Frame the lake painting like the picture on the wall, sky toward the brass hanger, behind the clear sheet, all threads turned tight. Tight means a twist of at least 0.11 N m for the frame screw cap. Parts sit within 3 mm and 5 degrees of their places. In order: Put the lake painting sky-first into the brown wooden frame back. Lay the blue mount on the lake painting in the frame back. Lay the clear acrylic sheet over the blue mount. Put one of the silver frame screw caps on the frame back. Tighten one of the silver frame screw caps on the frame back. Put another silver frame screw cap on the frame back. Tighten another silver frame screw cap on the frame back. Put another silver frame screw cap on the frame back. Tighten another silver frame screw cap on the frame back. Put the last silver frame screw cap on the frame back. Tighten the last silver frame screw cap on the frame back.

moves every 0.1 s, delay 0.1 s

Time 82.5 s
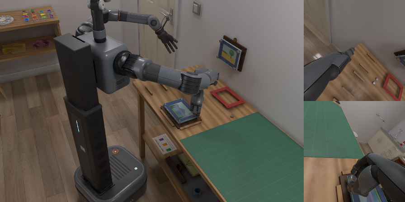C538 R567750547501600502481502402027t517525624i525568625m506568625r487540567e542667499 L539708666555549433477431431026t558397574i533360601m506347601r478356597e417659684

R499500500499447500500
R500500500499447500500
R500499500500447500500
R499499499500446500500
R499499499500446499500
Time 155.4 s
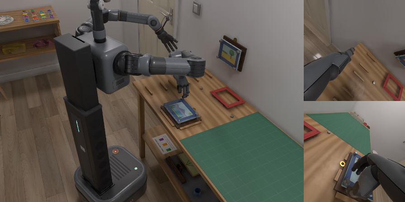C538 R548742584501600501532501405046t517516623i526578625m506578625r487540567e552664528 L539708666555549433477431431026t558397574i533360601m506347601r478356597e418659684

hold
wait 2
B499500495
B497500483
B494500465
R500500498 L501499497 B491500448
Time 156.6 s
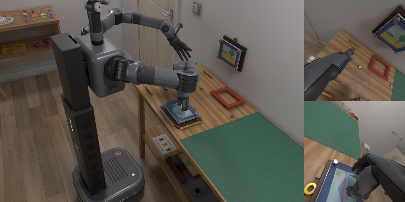C538 R546742550501600501509501400046t517516623i526578625m506578625r487540567e536664495 L556708631537549421462431438026t558397574i533360601m506347601r478356597e443659678

L500500502 B493500464
R500500502 B496500482
L499500503
hold
hold
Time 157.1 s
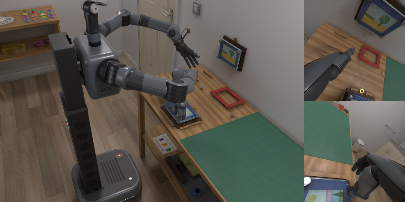C538 R542742534501600501497501400046t517516623i526578625m506578625r487540567e526664480 L561708613528550418454431443026t558397574i533360601m506347601r478356597e455658673

L500500500
R500500499
hold
hold
R500500501500499500500
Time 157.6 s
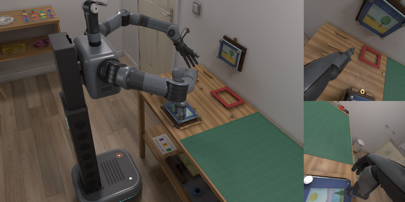C538 R542742534501600501497501400046t517516623i526578625m506578625r487540567e526664481 L561708615528549418455431443026t558397574i533360601m506347601r478356597e454659674

R500500500500492500500
R500500500500483500500
R499500500500471500500
R499499500500460500500
R499499499500454499500
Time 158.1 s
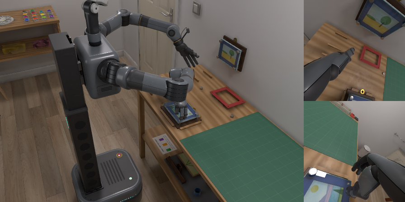C538 R542742535501600501522501403046t517516623i526578625m506578625r487540567e525663479 L561708615528549418455431443026t558397574i533360601m506347601r478356597e454659674

R500500499500454499500
R500500499499454500500
R500499500499454500500
R499499500500454500500
R499500499500454500500
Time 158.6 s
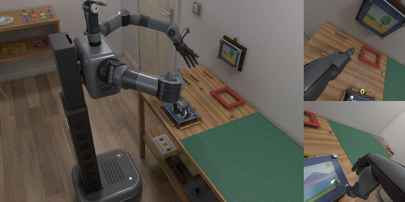C538 R542742535501600500589499454046t517516623i526578625m506578625r487540567e516654467 L561708615528549418455431443026t558397574i533360601m506347601r478356597e454659674

R499500499500454500500
R500500500500456500500
R503500506501472500500
R508499514501489501500 L500500501
R512499522501496501500
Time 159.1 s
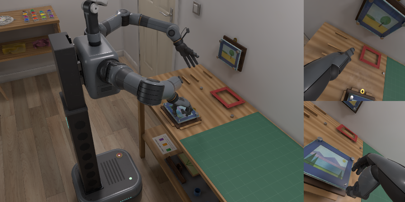C538 R542742535502600500596498529046t517516623i526578625m506578625r487540567e499647454 L561708614528549418455431443026t558397574i533360601m506347601r478356597e454659674

R514499528500496500500
R516499533500495500500e528507521
R518499538500495500500e531507526
R520498542500494500500e531509531 L500500499
R521499544500494500500
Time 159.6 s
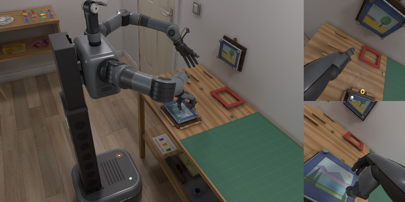C538 R550741551502600500593499537046t517516623i526578625m506578625r487540567e513651464 L561708615528549418455431443026t558397574i533360601m506347601r478356597e454658674

R522498546501494500500
R522498546501493500500
R521498545501493499500
R521498545500493499500
R522498545500493500500
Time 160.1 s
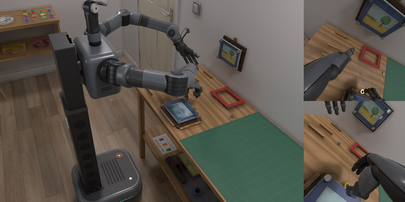C538 R562740576501600500587499549046t517516623i526578625m506578625r487540567e526657483 L561708615528549418455431443026t558397574i533360601m506347601r478356597e454658674

R522498545501493500500
R522498545501494499500
R522499545501494499500
R521499545500493500500
R521501544500493500500
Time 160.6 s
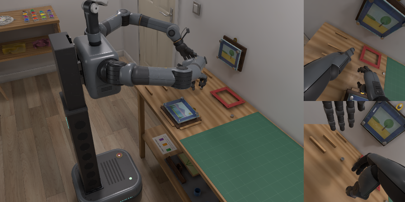C538 R574739601501600500581499559046t517516623i526578625m506578625r487540567e533663504 L561708615528549418455431443026t558397574i533360601m506347601r478356597e454658674

R520508541501495499500
R518517535501496499500
R513523526
R509525517
R506522511
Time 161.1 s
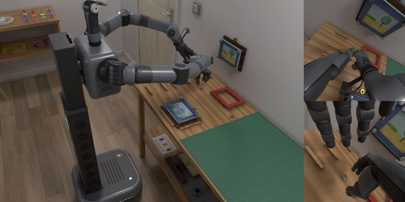C538 R584745621500600500575500566046t517516623i526578625m506578625r487540567e532673526 L561708615528549418455431443026t558397574i533360601m506347601r478356597e454658674

R505517507
R503509503
hold
hold
hold
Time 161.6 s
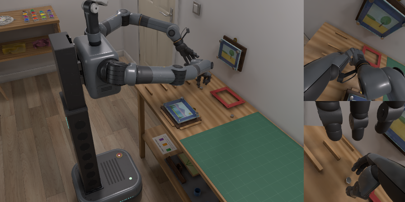C538 R586753625501600500575499566046t517516623i526578625m506578625r487540567e530678532 L561708615528549418455431443026t558397574i533360601m506347601r478356597e454658674

hold
hold
R500500501
hold
R499500501
hold
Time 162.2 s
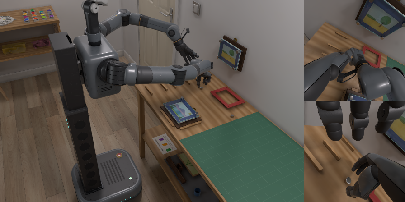C538 R586753625501600501575499566046t517516623i526578625m506578625r487540567e530678532 L561708615528549418455431443026t558397574i533360601m506347601r478356597e454658674

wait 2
R500504501t500505500i500495500m500495500
R500508502
R500511502t500505500i500495500m500494500
R500511501t500504500i500495500m500494500
R500510500t500503500i500496500m500494500
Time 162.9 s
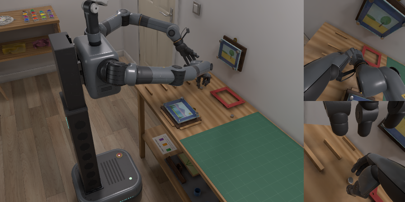C538 R586756626501600501575499566036t517520623i526573625m506573625r487540567e529680534 L561708615528549418455431443026t558397574i533360601m506347601r478356597e454658674

R500507499t500503500i500496500m500494500
Rt500504500i500496500m500494500
R500501500t500504500i500496500m500494500
Rt500504500i500495500m500494500
Rt500504500i500495500m500494500
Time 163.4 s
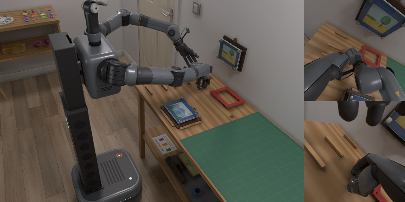C538 R586759626501600501575499566024t517525624i525567625m506564625r487540567e529682535 L561708615528549418455431443026t558397574i533360601m506347601r478356597e454658674

Rt500504500i500495500m500494500
Rt500504500i500495500m500494500
Rt500499500i500495500m500499499
Ri500495500
Rt500504499i500499499m500496498
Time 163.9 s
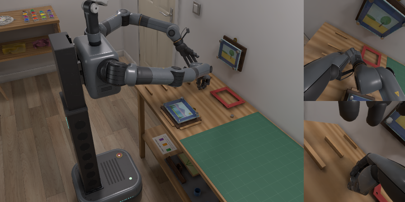C538 R586759626501600501575499566015t517528624i525560625m506558626r487540567e529682535 L561708615528549418455431443026t558397574i533360601m506347601r478356597e454658674

Rt501512498i500498499m500494499r500500498
Rt501516497i500497499m500493498r500500497
Rt501514497i500496499
Ri500494498m500493497r500500497
R497494497t500511497r500500497
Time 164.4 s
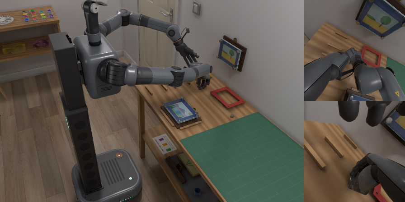C538 R586759626501600501575499566012t517530624i525560625m506557625r487540564e529682535 L561708615528549418455431443026t558397574i533360601m506347601r478356597e454658674

R494486495
R491477492500499500500t501512496m500492496r500500497
R486472489
R479472482500498500500r500501497
R472475476500496500500t501514496i500494498m500492496
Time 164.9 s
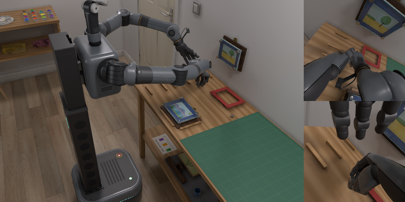C538 R582750622501600501575498567012t517530624i525559625m506556625r487540560e532675527 L561708615528549418455431443026t558397574i533360601m506347601r478356597e454658674

R466484470500494501500t501516496i499493498m500491496r500501498
R461492467499492501500t501517495r500501498
R459497465499491501500
R459498464499491501500t501516495i499492497r500501499
R459499464499491501500e493487463
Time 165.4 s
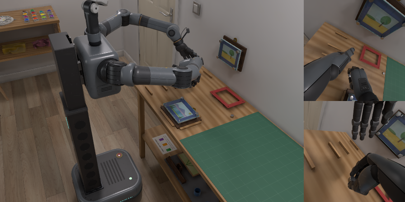C538 R563743607502600501566498575011t517530624i525559625m506556625r487542557e533665505 L561708615528549418455431443026t558397574i533360601m506347601r478356597e454659674

R459499465500491501500e491486466
R459498465500491500500e488488464
R459498465499492501500
R460499466499492501500
R462500468499492501500
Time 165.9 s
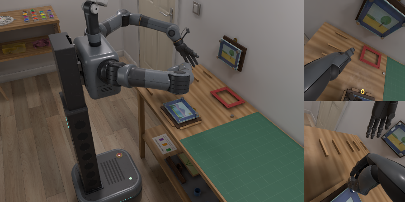C538 R542742588502600501554498584011t517530624i525559625m506556625r486542556e528658485 L561708615528549418455431443026t558397574i533360601m506347601r478356597e454659674

R468501471500494501500
R474502475500496500500
R481503480
R486503486499499501500
R492502492
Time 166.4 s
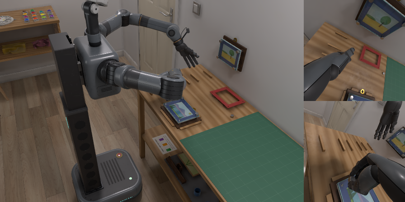C538 R526743573502600501546498589011t517530624i525559625m506556625r486542556e520655471 L561708615528549418455431443026t558397574i533360601m506347601r478356597e454659674

hold
hold
hold
R499505503
R497509504
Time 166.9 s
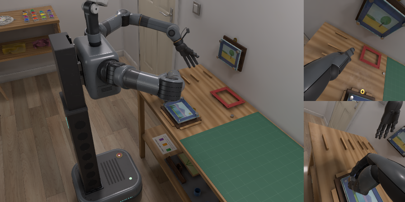C538 R524743571501600500545499589011t517530624i525559625m506556625r486542556e518655470 L561708615528549418455431443026t558397574i533360601m506347601r478356597e454659674

R498510503
R500509501
R500507500m500490495
R500505500
R500504500
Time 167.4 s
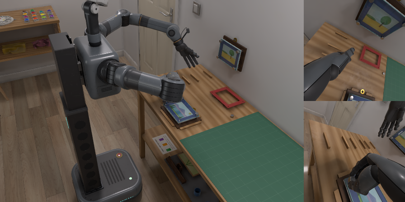C538 R523748572501600500545499589011t517530624i525559625m506556625r486542556e520658472 L561708615528549418455431443026t558397574i533360601m506347601r478356597e454659674

R500504500
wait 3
R500500500
R501500501
R502500502
R502500501
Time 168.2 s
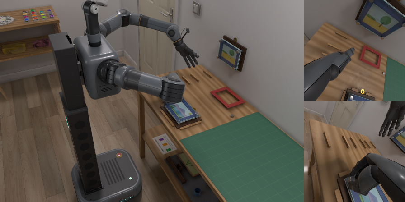C538 R523749572501600500545499589011t517529624i525558624m506554624r486542556e521659473 L561708615528549418455431443026t558397574i533360601m506347601r478356597e454659674

R502500500i500494498m500494497
R502500499 L500500501
R501501498
R500501498 L501500500
hold
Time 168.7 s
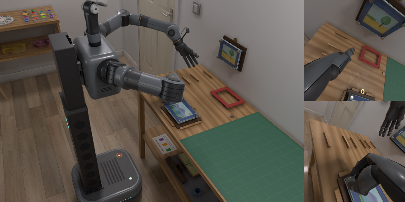C538 R523749572501600500545499589011t517529624i525559624m506554624r486542556e521659472 L561708615528549418455431443026t558397574i533360601m506347601r478356597e454659674

R499501499
R498501500
hold
R499501502
hold
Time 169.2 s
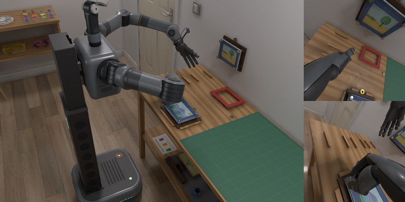C538 R523749572501600500545499589011t517530623i525559624m506555624r486542556e521659472 L561708615528549418455431443026t558397574i533360601m506347601r478356597e454659674

R500500502
R501501502
R502501502 L500500501
hold
R502501501
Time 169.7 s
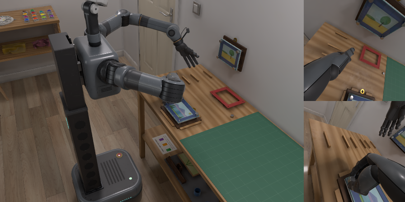C538 R523749572501600500545499589011t517529623i525559624m506554624r486542556e521659473 L561708614528549418455431443026t558397574i533360601m506347601r478356597e454659674

R501501500 L500501501
R500502500
hold
R500503500
L501500499
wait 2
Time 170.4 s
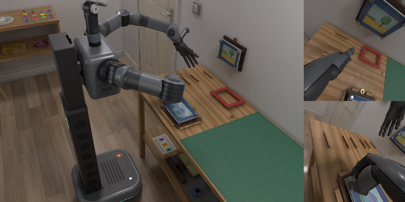C538 R523749572501600501545499589011t517529623i525559624m506554624r486542556e521659473 L561708615528549418455431443026t558397574i533360601m506347601r478356597e454659674

hold
R500501500
R501499500
R502499502
R503500503
R503500502
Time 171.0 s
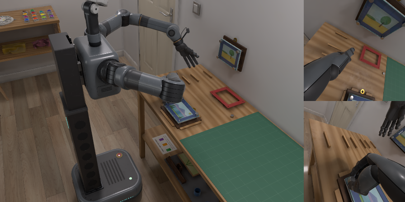C538 R523749572501600500545499589011t517529624i525558624m506554624r486542556e521659473 L561708615528549418455431443026t558397574i533360601m506347601r478356597e454659674

R503500501
R503500500
R503500499
L500501501
R502500498 L501500500
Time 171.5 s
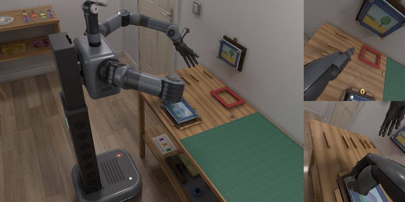C538 R523749572501600500545499589011t518529624i525559624m506554624r486542556e521659472 L561708615528549418455431443026t558397574i533360601m506347601r478356597e454659674

R501500497
L501500499
R500501498
R498501499
Rt499516496i499491497
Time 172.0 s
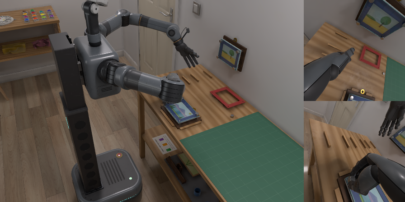C538 R523749572501600501545499589011t518530623i525560625m506555624r486542556e520659472 L561708615528549418455431443026t558397574i533360601m506347601r478356597e454659674

R497500500
R497500501
R497501502e503499504
hold
R498501503
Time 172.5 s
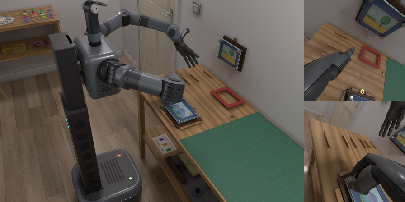C538 R523749572501600500546499589011t516530624i525559624m506556624r486542556e521659472 L561708614528549418455431443026t558397574i533360601m506347601r478356597e454659674

R498501504t502516495i500493497m500491496 L499501501
R499501504
R500501504
hold
R501500502i500495499m500494497 L500500501
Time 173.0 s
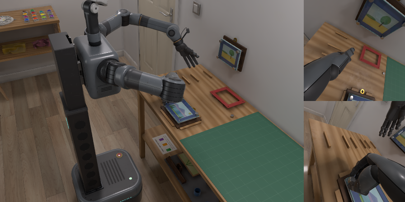C538 R523749573501600500546499589011t516528624i524557624m506554624r486542556e521659473 L561708614528549418455431443026t558397574i533360601m506347601r478356597e454659674

R502500502
R503501502
R503501501
R504501500
hold
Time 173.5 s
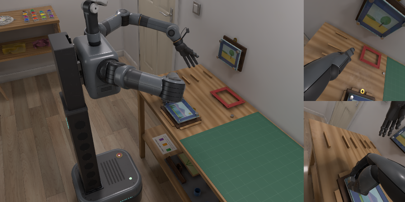C538 R523749573501600500545499589011t516528624i524558624m506554624r486542556e521659473 L561708615528549418455431443026t558397574i533360601m506347601r478356597e454659674

R502501499
R500501499 L501500499
R500503499t502518495i500494498
hold
R500503500
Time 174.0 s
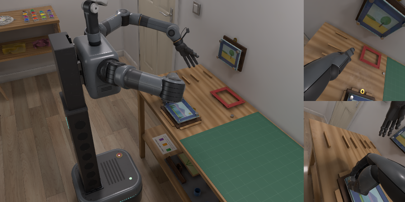C538 R523749572501600501545499589011t517529624i525558624m506554624r486542556e521659473 L561708615528549418455431443026t558397574i533360601m506347601r478356597e454658674

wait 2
R501501500
R501499500
R501499501
R502500502
R503500501
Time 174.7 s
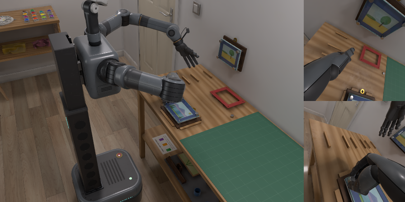C538 R523749572501600500545499589011t517529624i525559625m506554624r486542556e521658473 L561708614528549418455431443026t558397574i533360601m506347601r478356597e454659674

R503500500
R503500499
L501501502
R502501498
R501501498 L501500499
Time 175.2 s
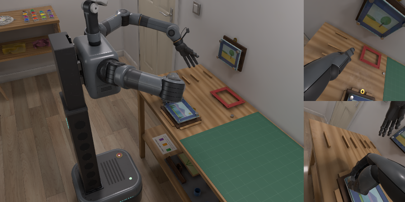C538 R523749572501600500545499589011t517530624i525559625m506554624r486542556e521658473 L561708615528549418455431443026t558397574i533360601m506347601r478356597e454659674

R500501498i499491497
R499501498
R498501499
R498501500
R498501501
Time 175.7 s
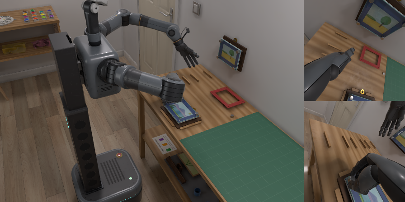C538 R523749572501600501545499589011t517530624i525560625m506555624r486542556e521658472 L561708615528549418455431443026t558397574i533360601m506347601r478356597e454659674

R498501502
R499501502
R499501503
R500501503 L499500501
R501501503
hold
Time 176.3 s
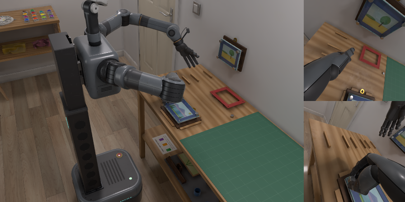C538 R523749572501600500546499589011t517530624i525559625m506555624r486542556e521659473 L561708614528549418455431443026t558397574i533360601m506347601r478356597e454659674

R502501502
R503501501
R503501500
R501501500
R500502500 L501501501
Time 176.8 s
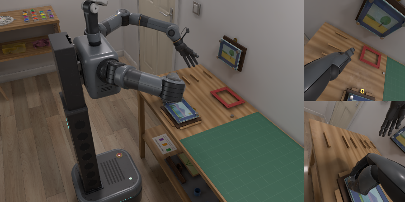C538 R523749572501600500545499589011t517529624i525558624m506554624r486542556e521659473 L561708615528549418455431443026t558397574i533360601m506347601r478356597e454659674

R500503500
R500503499 L501500499
hold
R500503500
Rt502517495i499493497m500495498
